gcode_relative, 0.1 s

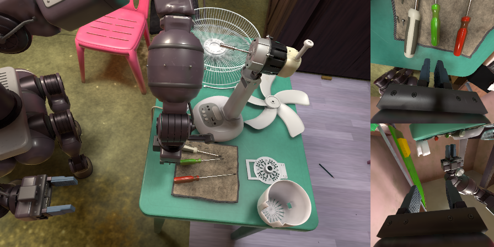R 557 233 829, 32 95 -1, -95 32 0, 56. L 549 507 795, 0 0 -100, 88 -47 0, 13. Camera 788 368 1447, -42 30 -86, 43 90 10

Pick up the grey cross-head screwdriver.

T2 G91 G1 X-9.0 Y11.9 Z-1.3 A0.0 B0.0 C-2.4 S39.0
